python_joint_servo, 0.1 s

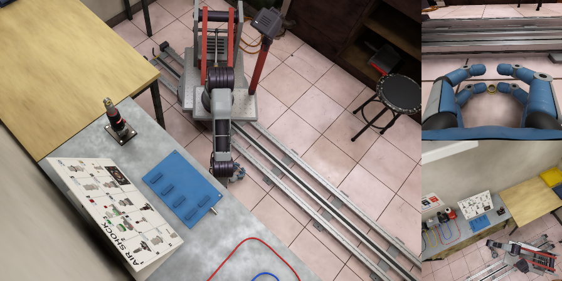R joints -4 115 72 -129 -64 84, 475 188 21, -66 66 -36, 70 71 1, 16, tips 18 -16 131, 18 16 130, -18 16 131, -18 -17 131. Torso joints 23. Base. Camera 1178 -112 1907, -43 5 -90, 0 100 6
arm.servo_j([-0.065, 2.004, 1.260, -2.256, -1.124, 1.461])
arm.gripper.move(0.016)
arm.move_thumb(0.018, -0.016, 0.131)
arm.move_index(0.018, 0.016, 0.130)
arm.move_middle(-0.018, 0.016, 0.131)
arm.move_ring(-0.018, -0.017, 0.131)
torso.move(0.023)
base.move(0.000, 0.000, 0.000)

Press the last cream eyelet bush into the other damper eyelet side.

arm.servo_j([-0.065, 2.005, 1.259, -2.256, -1.125, 1.461])
arm.gripper.move(0.012)
arm.move_thumb(0.018, -0.014, 0.131)
arm.move_index(0.018, 0.013, 0.131)
arm.move_middle(-0.018, 0.013, 0.131)
arm.move_ring(-0.018, -0.014, 0.131)
